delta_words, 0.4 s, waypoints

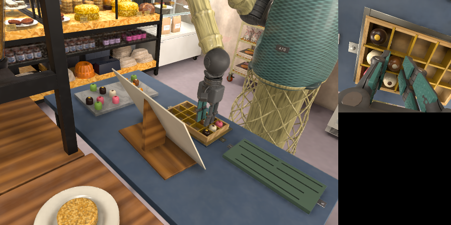R 192 538 815, 0 100 0, -71 0 71, 28. Camera 586, 5 54 84, 100 -10 0

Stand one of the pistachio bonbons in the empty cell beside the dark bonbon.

R left 34 up 39 away 19 ccw 2
